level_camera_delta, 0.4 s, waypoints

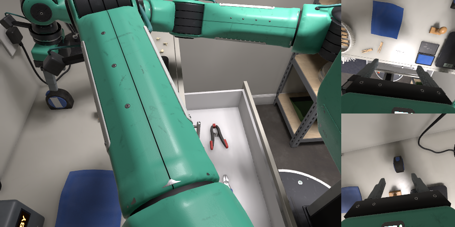R -342 444 506, -22 98 -2, -3 2 100, 75. L -92 360 294, 0 100 0, -4 0 100, 110. Camera 1117, -4 78 63, 100 6 0

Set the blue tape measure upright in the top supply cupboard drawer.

R492502498502501501500 L500500500500500500500
